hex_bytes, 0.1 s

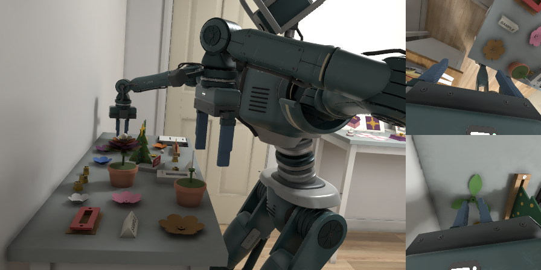R -324 336 1524, 0 100 2, 94 -1 34, 23. L 31 161 654, 1 100 -1, -33 1 94, 110. Base. Camera 367, 2 20 98, 100 -9 0

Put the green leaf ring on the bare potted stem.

7FE7F9837800800800CB5800800800800800800000800800800
